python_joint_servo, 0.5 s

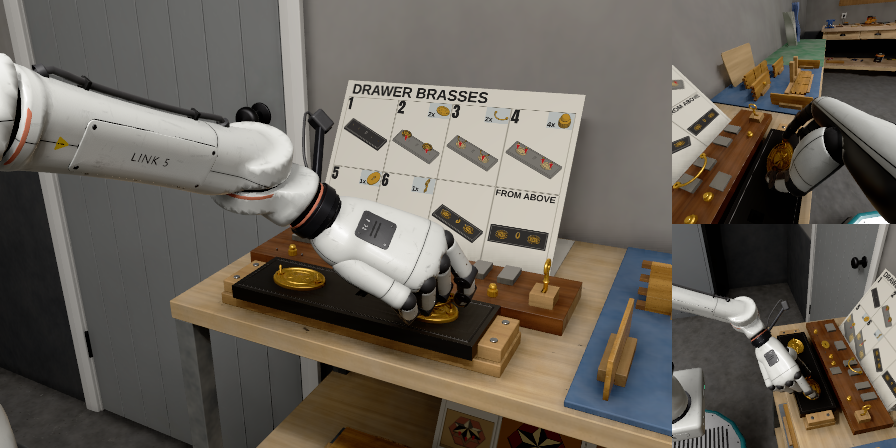R joints 6 -18 130 -67 48 119, 553 -167 78, 61 1 -80, 0 -100 -1, 46, tips 22 21 176, 22 112 178, 9 64 89, -14 60 80, -31 59 72. Torso joints 308. Base. Camera -158 -458 471, 80 47 -37, 50 -87 -3
arm.servo_j([0.109, -0.311, 2.276, -1.177, 0.842, 2.069])
arm.gripper.move(0.046)
arm.move_thumb(0.022, 0.021, 0.176)
arm.move_index(0.022, 0.112, 0.178)
arm.move_middle(0.009, 0.064, 0.089)
arm.move_ring(-0.014, 0.060, 0.080)
arm.move_little(-0.031, 0.059, 0.072)
torso.move(0.308)
base.move(0.000, 0.000, 0.000)

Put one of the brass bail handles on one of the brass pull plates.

arm.servo_j([0.111, -0.308, 2.276, -1.176, 0.840, 2.067])
arm.gripper.move(0.031)
arm.move_thumb(0.022, 0.031, 0.176)
arm.move_index(0.022, 0.102, 0.177)
arm.move_little(-0.030, 0.059, 0.073)
base.move(0.000, 0.000, 0.001)
